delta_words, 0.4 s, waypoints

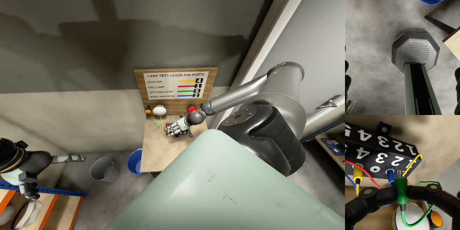R 31 684 427, -42 87 27, -78 -20 -60, 7, tips 0 -14 128, 23 78 145, 0 11 129, -23 77 145. L -404 450 89, 0 100 0, 73 0 69, 126, tips 0 76 145, 23 -74 147, 0 -74 147, -23 -74 147. Base. Head -43 52. Camera 1634, 0 79 62, 100 0 0

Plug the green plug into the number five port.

R right 52 up 11 away 47 tipaway 14 ccw 8 tipleft 8 close 7t500515490i500499500m500477482r500499500 L right 0 B500500500
